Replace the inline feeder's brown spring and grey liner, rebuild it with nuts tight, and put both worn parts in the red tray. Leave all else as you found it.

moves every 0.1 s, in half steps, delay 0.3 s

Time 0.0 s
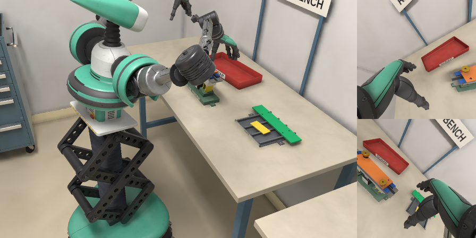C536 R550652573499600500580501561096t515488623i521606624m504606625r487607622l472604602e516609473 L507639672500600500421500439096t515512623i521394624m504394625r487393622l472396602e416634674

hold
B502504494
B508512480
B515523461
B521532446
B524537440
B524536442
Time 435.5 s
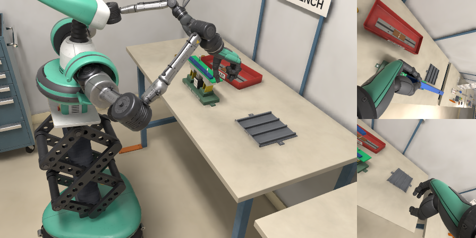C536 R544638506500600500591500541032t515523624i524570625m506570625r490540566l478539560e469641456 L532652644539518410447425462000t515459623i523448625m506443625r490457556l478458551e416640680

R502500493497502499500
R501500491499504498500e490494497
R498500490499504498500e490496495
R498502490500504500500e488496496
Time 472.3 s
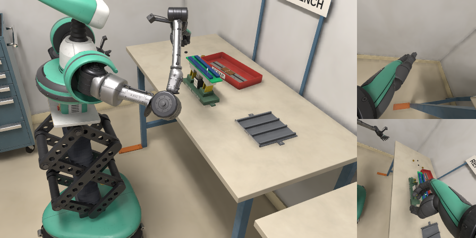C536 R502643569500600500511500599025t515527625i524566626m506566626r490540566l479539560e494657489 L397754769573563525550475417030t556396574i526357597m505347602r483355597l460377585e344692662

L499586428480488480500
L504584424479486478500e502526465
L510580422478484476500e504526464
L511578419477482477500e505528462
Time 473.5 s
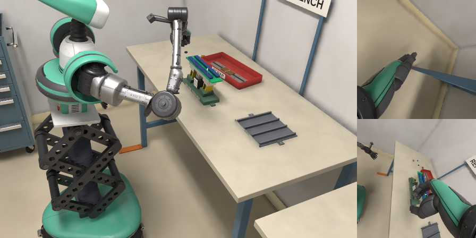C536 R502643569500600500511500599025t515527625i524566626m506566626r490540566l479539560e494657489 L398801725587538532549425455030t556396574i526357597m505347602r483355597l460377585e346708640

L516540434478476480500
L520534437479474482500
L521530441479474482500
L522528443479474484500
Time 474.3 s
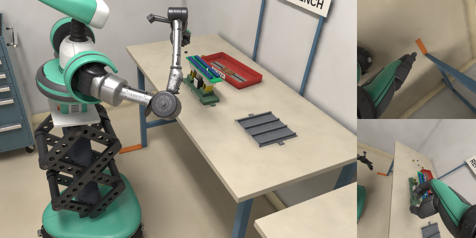C536 R502644569500600500511500599025t515527625i524566626m506566626r490540566l479539560e494657489 L406817699580528553535406496030t556396574i526357597m505347602r483355597l460377585e353715624

L515518460485482488500
L511512472489488493500
L505508485494492496500
L502504493497496497500
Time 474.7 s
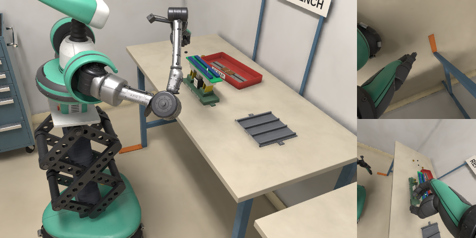C536 R502644569500600500511500599025t515527625i524566626m506566626r490540566l479539560e494657489 L409822688573527563523404514030t556396574i526357597m505347602r483355597l460377585e357717617

hold
hold
hold
R500504500 L500502500
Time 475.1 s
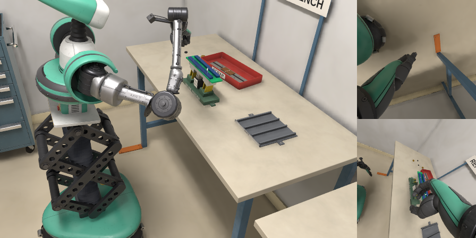C536 R502644569500600500511500599025t515527625i524566626m506566626r490540566l479539560e494657489 L411823685571527565519404520030t556396574i526357597m505347602r483355597l460377585e359718615

R501512502e504514505 L497512499e497510503
R503524501498500501500e509528507 L497524499e496522501
R503536501e514544510 L496536500501500502500e497536499
R503544501e514552508 L500544500e504542499
R503554501e512558504 L497554499e513548500
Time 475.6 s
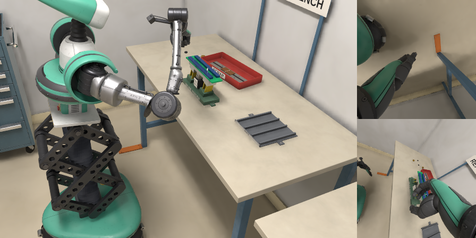C536 R502645569500600500511500599025t515527625i524566626m506566626r490540566l479539560e494658489 L410824685571527565519404520030t556396574i526357597m505347602r483355597l460377585e359718616

R503556501e512560504 L497556499e516550498
R500548500e515556505 L497548499e508548497
R500544500501500502500e516552509 L498544501498500501500e499544498
R500542500e518550508 L499544498e499544498
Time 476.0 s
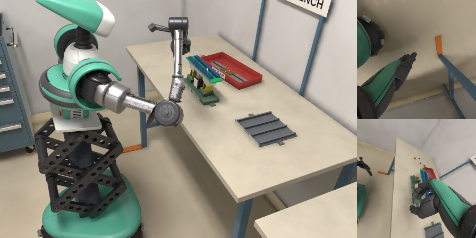C536 R502654569500600499510501599025t515527625i524566626m506566626r490540566l479539560e497668491 L410833685570528565520404520030t556396574i526357597m505347602r483355597l460377585e360727616

R500544500e518550508 L500544500e501544497
R500544500e518550508 L500544500e501546497
R500546500e519552510 L498546501e501546497
R500546500e519552510 L497546499e501546497
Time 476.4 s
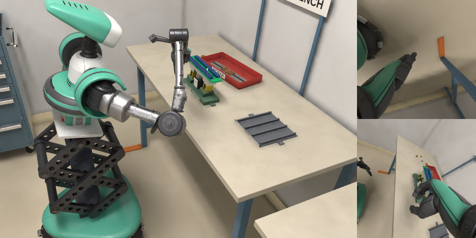C536 R502664570499600500510500599025t515527625i524566626m506566626r490540566l479539560e500680492 L409844685570529565520404520030t556396574i526357597m505347602r483355597l460377585e361736615

R500542500e521550511 L500542500e497544499
R500542500e521548511 L500540500e497544497
R500542500e522548513 L500540500e497544497
R500544500e521550511 L500544500e503546497
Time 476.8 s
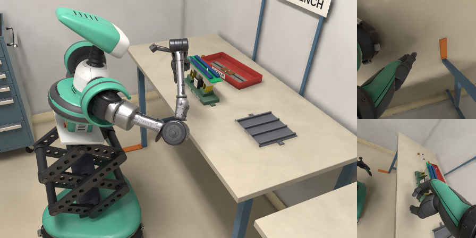C536 R503674570499600500511500599025t515527625i524566626m506566626r490540566l479539560e504691493 L409853685570529565520404521030t556396574i526357597m505347602r483355597l460377585e361746615

R498540501e522548513 L500542500e501544497
R497540499e522546513 L501540502e501544497
R497540499e521546511 L501540502e500544496
R497540499e523546511 L503540501e502544495
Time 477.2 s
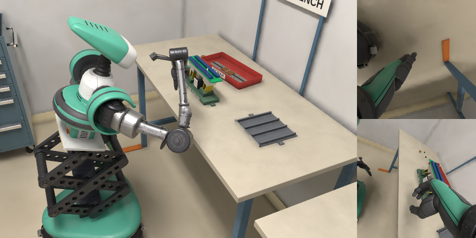C536 R503683570499600500510500599025t515527625i524566626m506566626r490540566l479539560e508701496 L409862685570529565520404521030t556396574i526357597m505347602r483355597l460377585e361755615

R497536499e524542513 L504538500502500499500e499542496
R497528499499500498500e526536518 L505530502e491538499
R497518499e523524515 L505518502e489528500
R495504498e512510509 L505506502501500497500e495514498
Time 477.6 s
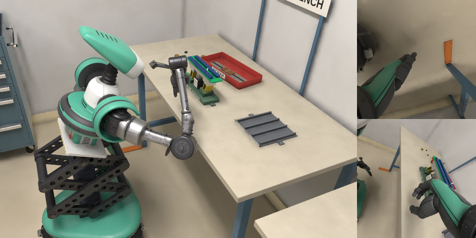C536 R502692570499600500510500599025t515527625i524566626m506566626r490540566l479539560e512711498 L409871685570529565520404521030t556396574i526357597m505347602r483355597l460377585e361765614

L505498502e502504499
R496498500502500499500 Le504500499
hold
hold
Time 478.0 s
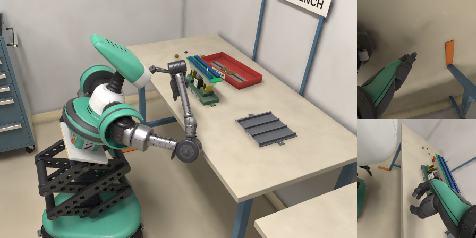C536 R502696569500600499511501599025t515527625i524566626m506566626r490540566l479539560e517716501 L410875685570527565519404520030t556396574i526357597m505347602r483355597l460377585e360770614

hold
L500500500 B499502499
B498506496
B495513491
